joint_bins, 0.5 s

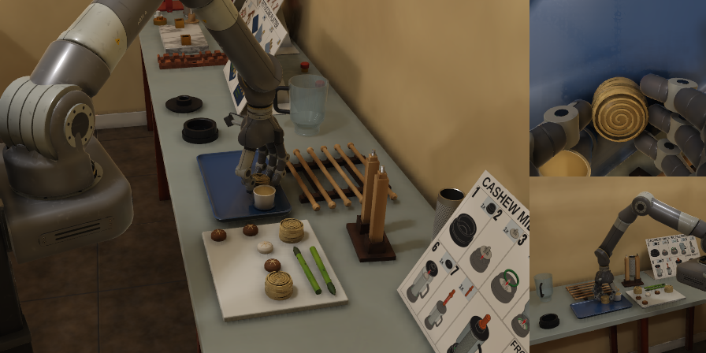R joints -37 57 -12 88 7 43 -20, 590 288 841, 0 0 -100, 91 42 0, 50, tips 0 -36 176, 30 28 177, 0 37 179, -30 28 177. Torso joints 847. Base. Camera -104 -1016 1672, 42 77 -49, 88 -48 0

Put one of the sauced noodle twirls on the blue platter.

125 129 124 127 133 129 124 112 128 117 128 128 139 128 128 138 127 128 139 128 128 128 128 128
